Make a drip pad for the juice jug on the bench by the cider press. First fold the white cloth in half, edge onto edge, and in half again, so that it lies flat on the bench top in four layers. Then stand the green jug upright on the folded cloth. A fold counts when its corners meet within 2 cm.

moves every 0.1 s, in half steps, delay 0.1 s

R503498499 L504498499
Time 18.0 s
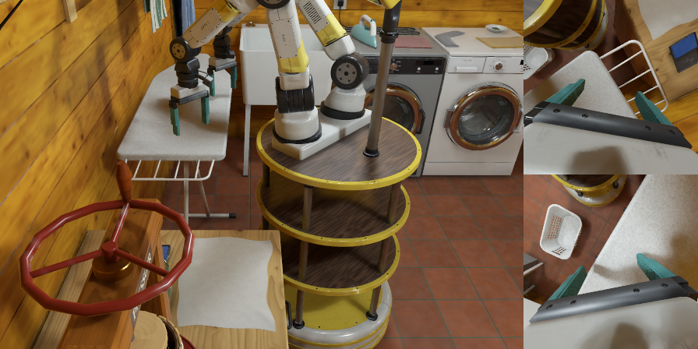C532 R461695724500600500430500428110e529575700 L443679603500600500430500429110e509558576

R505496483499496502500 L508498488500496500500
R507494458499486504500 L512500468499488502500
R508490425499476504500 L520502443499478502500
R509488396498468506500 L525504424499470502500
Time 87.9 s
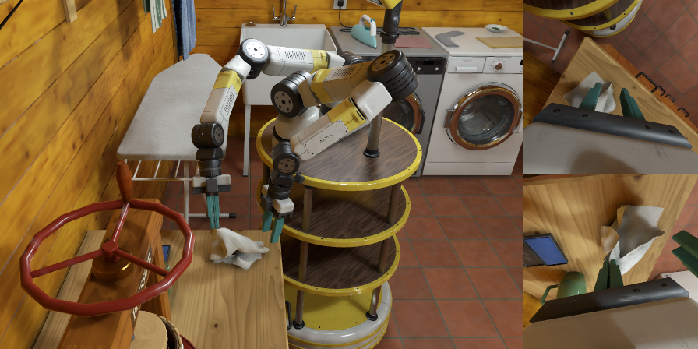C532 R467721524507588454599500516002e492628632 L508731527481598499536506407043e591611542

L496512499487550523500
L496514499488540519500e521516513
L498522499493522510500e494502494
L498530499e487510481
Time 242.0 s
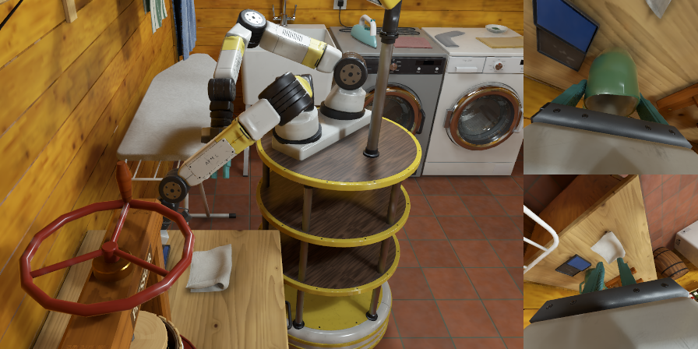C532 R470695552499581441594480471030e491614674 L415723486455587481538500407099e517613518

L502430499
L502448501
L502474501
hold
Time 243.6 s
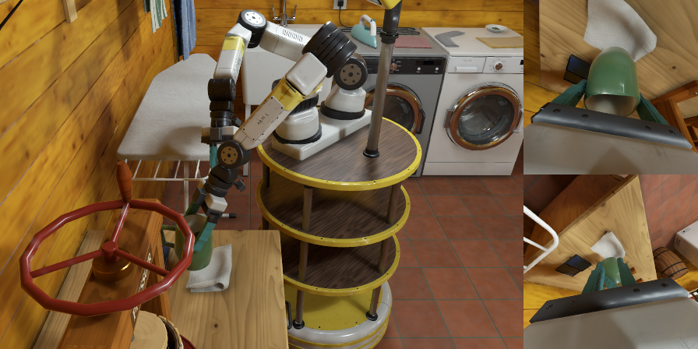C532 R470695552499581441594480471030e491614674 L454712503454587481538500407099e542589532

L536530517
L516536509
L506534502
L504528501
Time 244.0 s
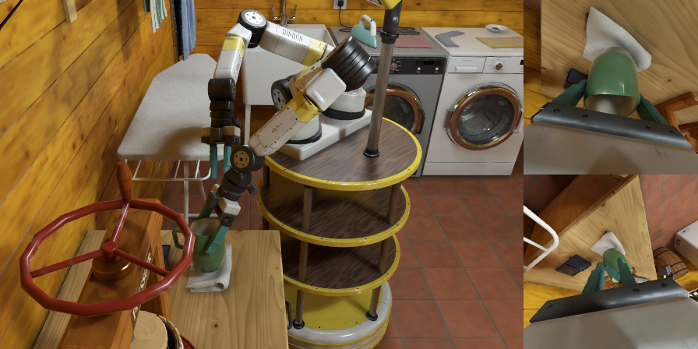C532 R470695552499581441594480471030e491614674 L460720506454587481538500407099e555600528

L504520501
L504516501
L502516501
L502508501
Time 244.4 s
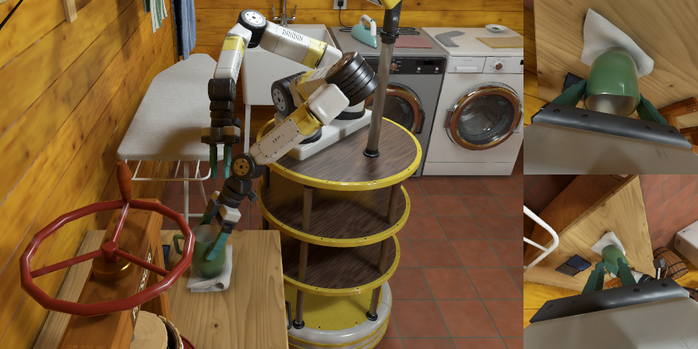C532 R470695552499581441594480471030e491614674 L461724506454587481538500407099e557605525

hold
hold
hold
L499496502
L497496503
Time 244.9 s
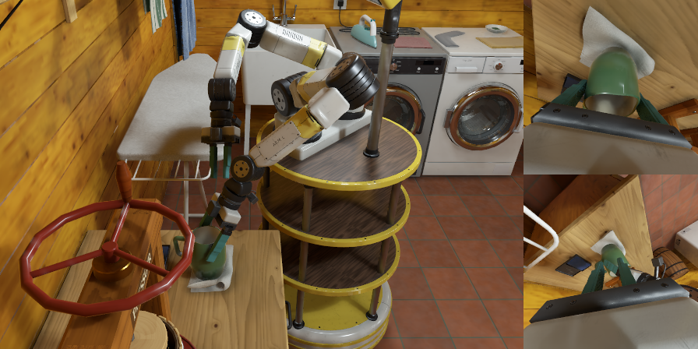C532 R470695552499581441594480471030e491614674 L460725507454587481538500407099e557607524

L494498505
L494498505
L497496503
hold
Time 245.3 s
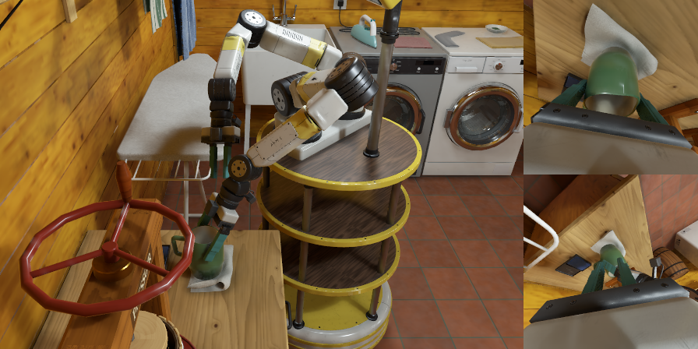C532 R470695552499581441594480471030e491614674 L459725507454587481538500407099e556608524

hold
hold
L502500501
L502502501
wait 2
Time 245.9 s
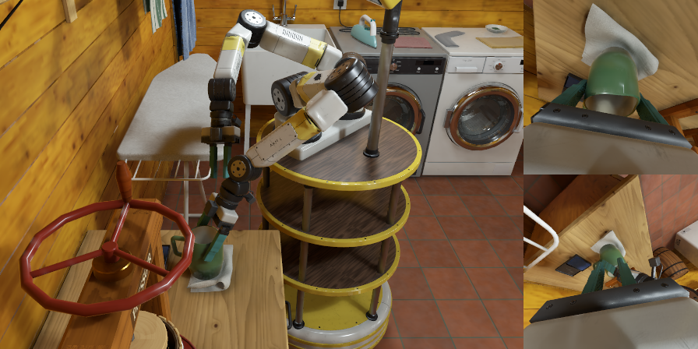C532 R470695552499581441594480471030e491614674 L459726507454587481538500407099e556608523

hold
L502500501500500500511
hold
L504498499
Le494494500
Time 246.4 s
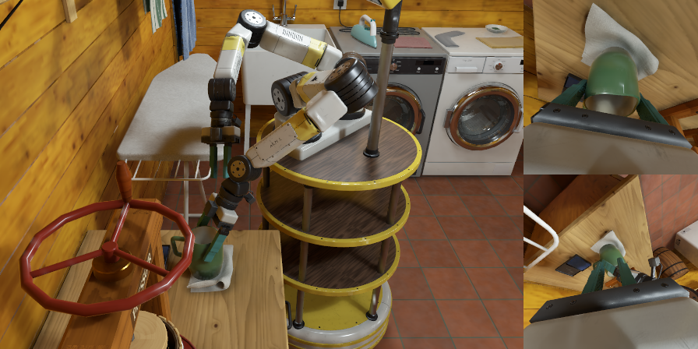C532 R470695552499581441594480471030e491614674 L459726507454587481538500407107e556608523

L504496501
L511480505
L522460509
L528450511
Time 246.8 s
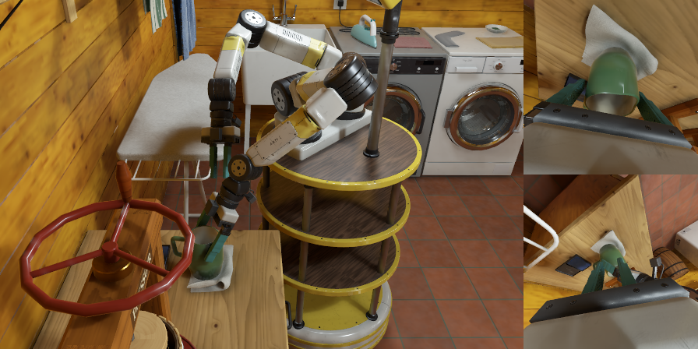C532 R470695552499581441594480471030e491614674 L460723508454587481538500407110e557603527

L528448511
L526448510e486420552
L526448510e476416557
L522452509
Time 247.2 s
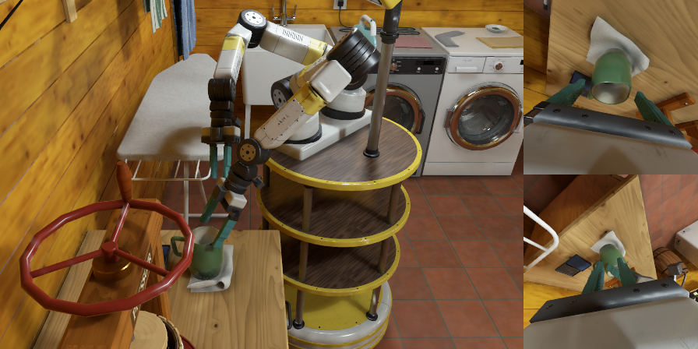C532 R470695552499581441594480471030e491615674 L465713510454587481538500407110e557590535

L519458506e463432553
L515462505e461440551
L513462504e504470535
L517450505e577508522
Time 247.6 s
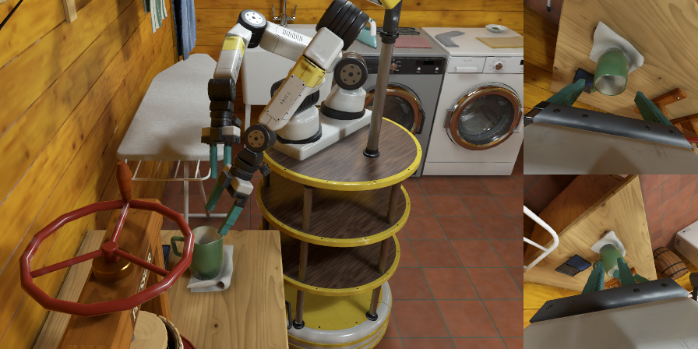C532 R470695552499581441594480471030e491615674 L469704512454587481538500407110e550575547

R504498499 L526430510
L528426511
L522438509
L511462505
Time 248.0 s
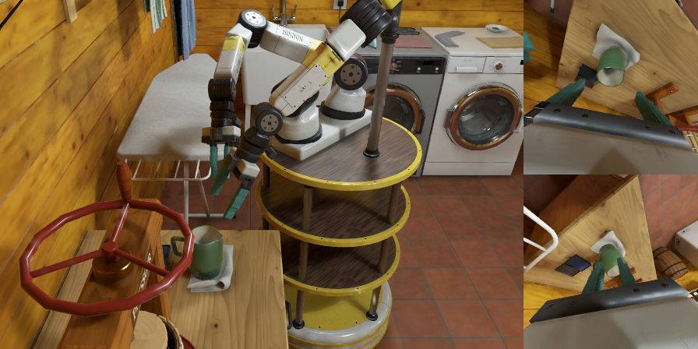C532 R470695552499581441594480471030e491615674 L474689514454587481538499407110e572578556

L506486502
hold
hold
R502498501500500500540
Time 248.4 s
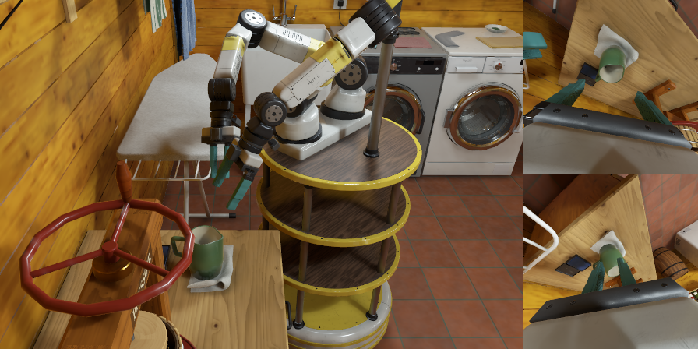C532 R470695552499581441594480471030e491614674 L475686514454587481538500407110e574578557

R502498501500500500540
R504498501500500500540
R504500501500500500540
R502500501500500500540
R502498499500500500540
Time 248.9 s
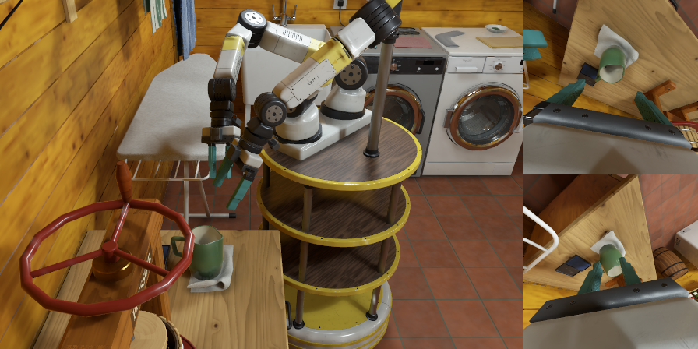C532 R470695552499581441594480471051e491615674 L475686514454587481538500407110e574578557

R502498499500500500540
R502498501500500500540
hold
hold
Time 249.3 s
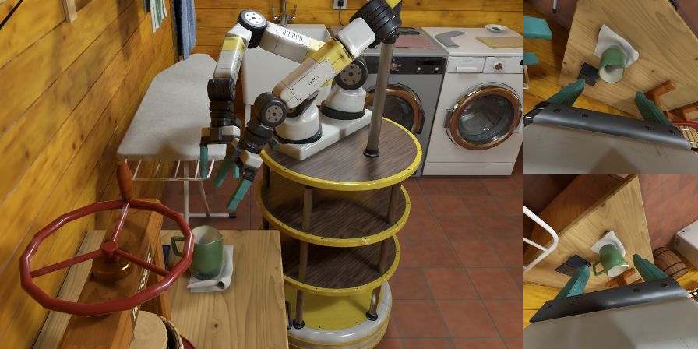C532 R470695552499581441594480471110e491615674 L475686514454587481538500407110e574578557

hold
hold
hold
hold
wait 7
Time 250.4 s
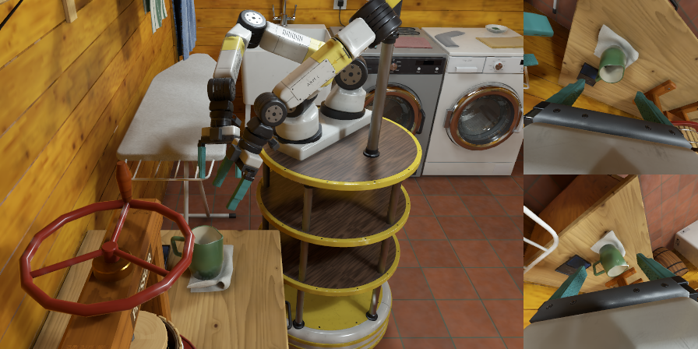C532 R470695552499581441594480471110e491615674 L475686514454587481538500407110e574578557

hold
hold
hold
hold
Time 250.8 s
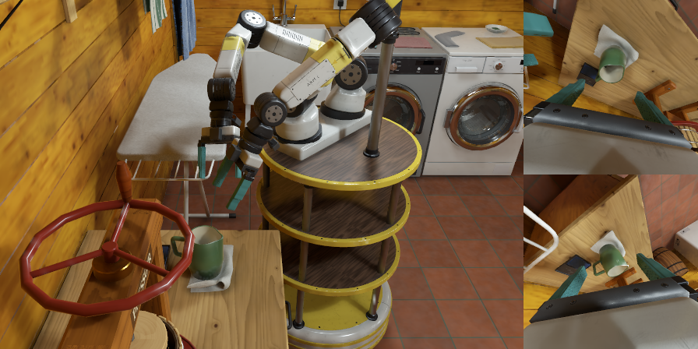C532 R470695552499581441594480471110e491615674 L475686514454587481538500407110e574578557

done
